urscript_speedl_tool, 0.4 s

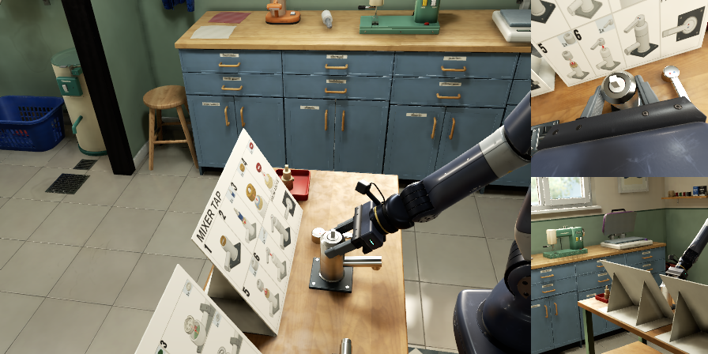R 109 741 779, -78 61 16, 20 0 98, 56. Camera 1649, -3 58 82, 100 6 0

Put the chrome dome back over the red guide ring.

speedl(in_tool([0.002, 0.000, -0.001, 0.01, -0.01, 0.01]), a=5)
rq_move(96)
